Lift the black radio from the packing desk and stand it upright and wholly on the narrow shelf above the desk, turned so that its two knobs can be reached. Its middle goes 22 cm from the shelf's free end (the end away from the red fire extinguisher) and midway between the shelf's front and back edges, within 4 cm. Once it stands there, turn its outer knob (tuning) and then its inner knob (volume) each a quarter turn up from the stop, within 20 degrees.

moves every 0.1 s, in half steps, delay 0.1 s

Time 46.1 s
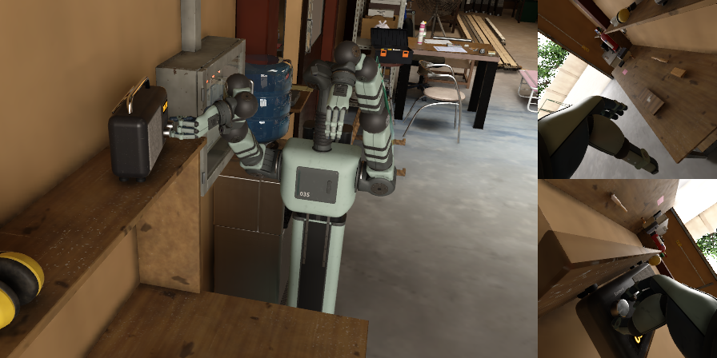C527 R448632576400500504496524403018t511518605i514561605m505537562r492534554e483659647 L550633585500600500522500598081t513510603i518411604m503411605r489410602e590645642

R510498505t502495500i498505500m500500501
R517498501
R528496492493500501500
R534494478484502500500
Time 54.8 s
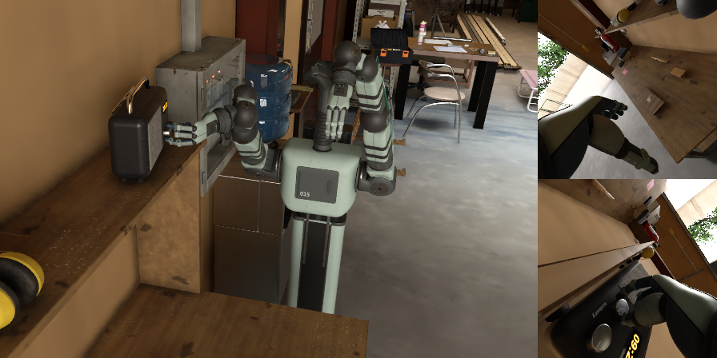C527 R448632564400500505495511401005t502527605i524553605m505538559r492534553e491658644 L550633585500600500522500598081t513510603i518411604m503411605r489410602e590644642

Rt510509497i495491496
Rt510510497i495491496
Ri495491496
Rt509511497
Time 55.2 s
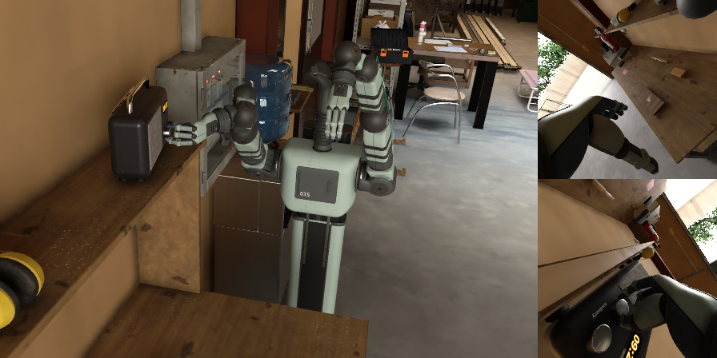C527 R448632564400500505495511401009t505525605i520555605m505538559r492534553e491658644 L550633585500600500522500598081t513510603i518411604m503411605r489410602e590644642

Rt501500500i499501500
Rt500497500i501504500
Rt499496500i501505500
Rt498497500i502503500
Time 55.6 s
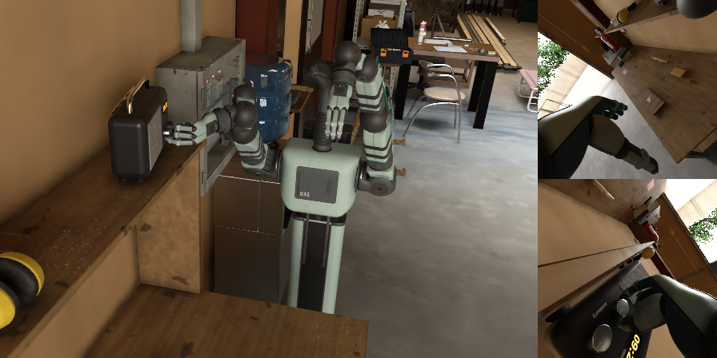C527 R448632564400500505495511401013t506522604i519558605m505538559r492534553e491658644 L550633585500600500522500598081t513510603i518411604m503411605r489410602e590644642

Rt495500500i505500500
Rt492504500i507496500
Rt492506500i508494500
Rt496507500i504494500
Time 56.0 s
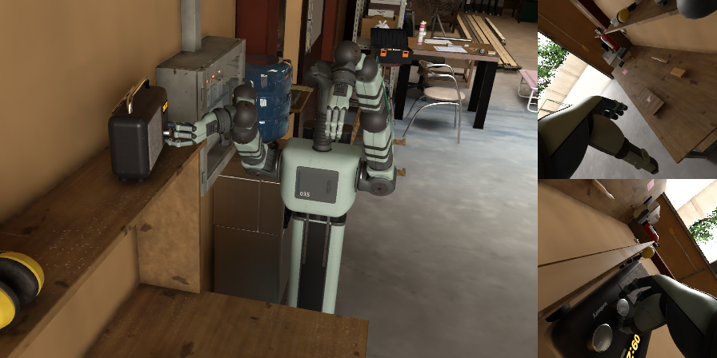C527 R448632564400500505495511401013t499522605i526558605m505538559r492534553e491658644 L550633585500600500522500598081t513510603i518411604m503411605r489410602e590644642

Rt503509499i499492499
Rt509512499i494489498
Rt510512498i492488496
Rt511507499i494492497
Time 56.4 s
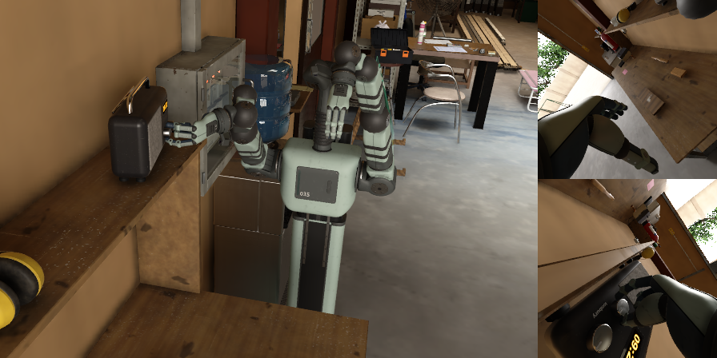C527 R448632564400500505495511401001t499530604i527551605m505538559r492534553e491658644 L550633586500600500522500598081t513510603i518411604m503411605r489410602e590644642

Rt510506500i495492497
hold
hold
hold
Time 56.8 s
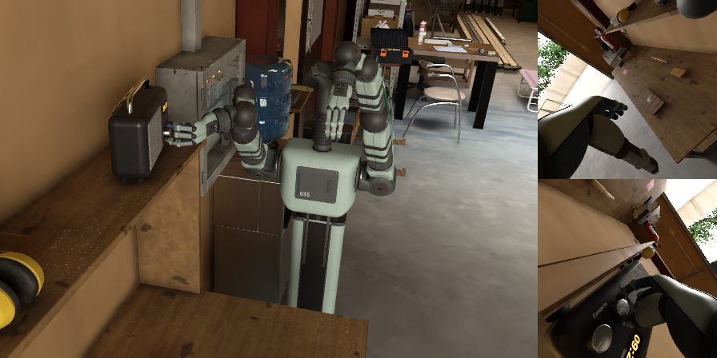C527 R448632564400500505495511401003t500528604i525551605m505538559r492534553e491658644 L550633585500600500522500598081t513510603i518411604m503411605r489410602e590644642

Rt510508499
hold
hold
Ri495492497
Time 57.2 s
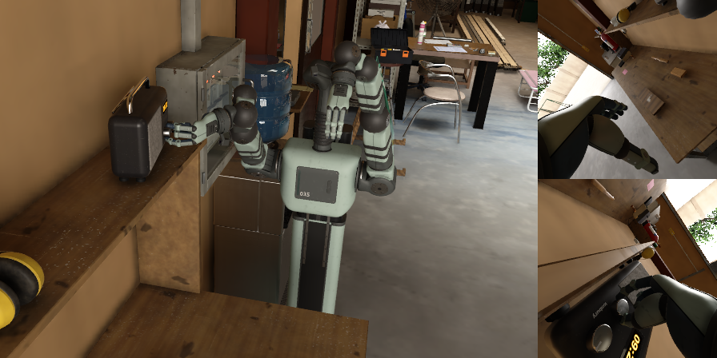C527 R448632564400500505495511401003t500528604i525552605m505538559r492534553e491658644 L550633585500600500522500598081t513510603i518411604m503411605r489410602e590644642

Rt506508499i496492498
Rt500502500i500499499
Rt496498500i504503500
Rt498496500i503504500
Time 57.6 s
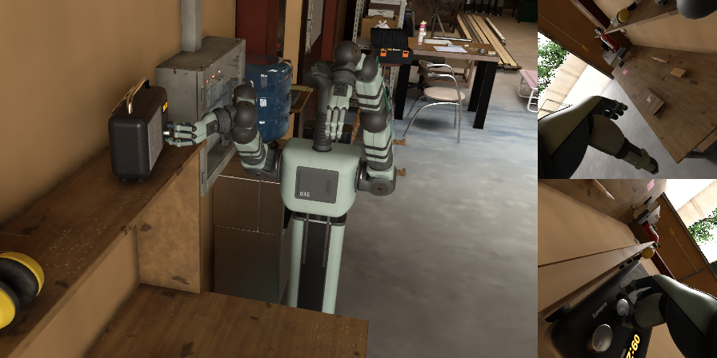C527 R448632564400500505495511401005t499527604i526553605m505538559r492534553e491658644 L550633585500600500522500598081t513510603i518411604m503411605r489410602e590644642

Rt503494500i498506500
Rt509493500i491507500
Rt512494500i487506500
Rt499500500i501500500
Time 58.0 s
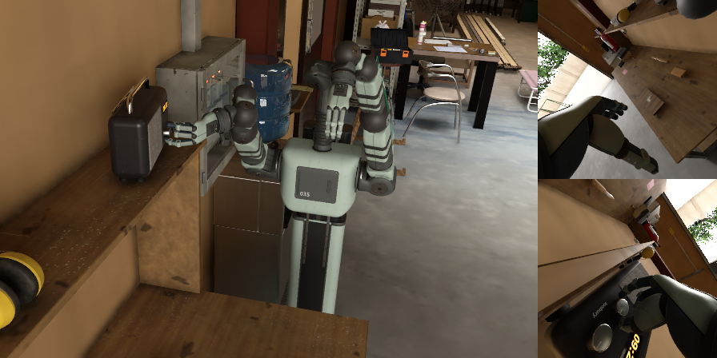C527 R448632564400500505495511401016t506521605i519561605m505538559r492534553e491658644 L550633585500600500522500598081t513510603i518411604m503411605r489410602e590644642

Rt501499500i499499500m500500502r500500501
Rt505497500i495500501m500499504r500499502
Rt508497500r500499502
Rt505496500i495502500
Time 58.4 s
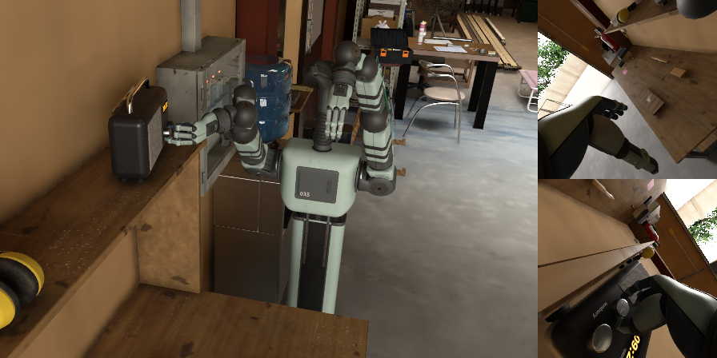C527 R448632564400500505495511401018t510518605i514562606m505537562r492534555e491658644 L550633585500600500522500598081t513510603i518411604m503411605r489410602e590644642

Rt502495500i498504500r500500501
hold
hold
hold
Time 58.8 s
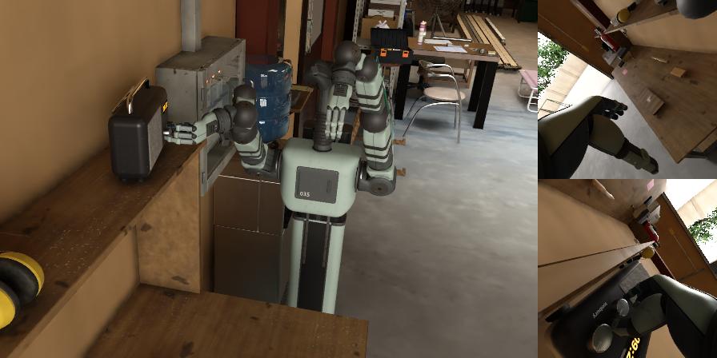C527 R448632564400500505495511401024t512514605i512566606m505537562r492534555e491658644 L550633585500600500522500598081t513510603i518411604m503411605r489410602e590644642

Rt500498500
hold
Rt501498500
R504498505
R510498505
R518498506t500498500
R529498506t500498500
R542496509
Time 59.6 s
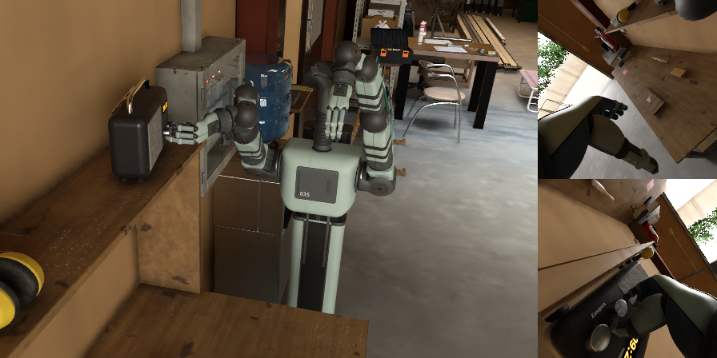C527 R450632564400500505495511401025t513513605i512566606m505537562r492534555e493658644 L550633585500600500522500598081t513510603i518411604m503411605r489410602e590644642

R559490513
R567486516t500501500
R567486519t500501500
R557486520
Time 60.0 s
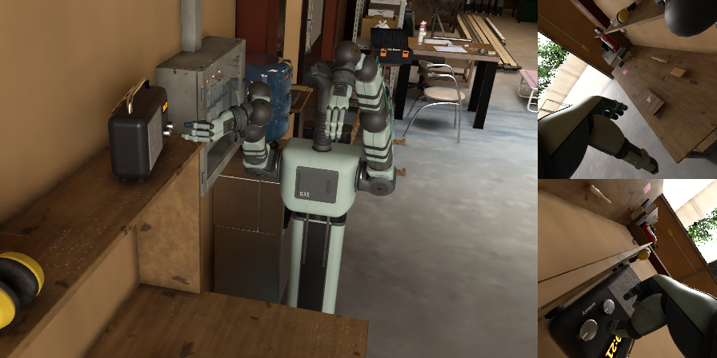C527 R462630566400500505495511401026t513512605i512566606m505537562r492534555e501656645 L550633585500600500522500598081t513510603i518411604m503411605r489410602e590644642

R540490516
R522494510
R508498506
hold
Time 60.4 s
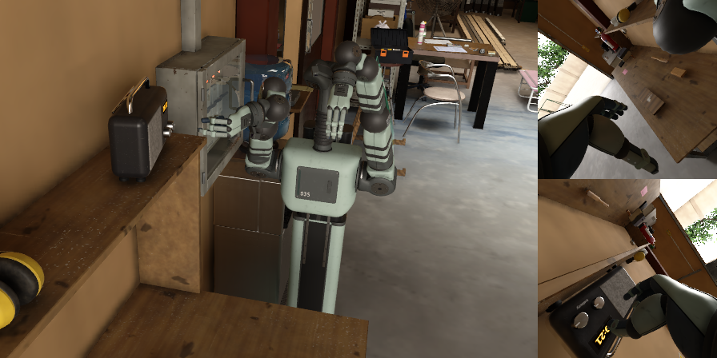C527 R469628569400500505495511401025t513513605i512566606m505537562r492534555e506655645 L551633586500600500522500598081t513510603i518411604m503411605r489410602e590644642

hold
hold
R501500504
hold
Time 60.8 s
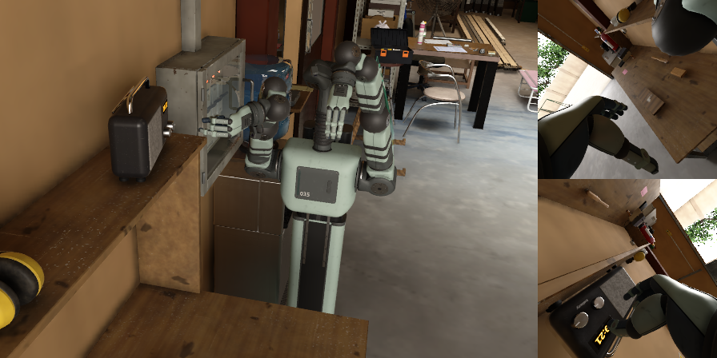C527 R469628569400500505495511401025t513513605i512566606m505537562r492534555e506655645 L550633585500600500522500598081t513510603i518411604m503411605r489410602e590644642

hold
hold
hold
hold
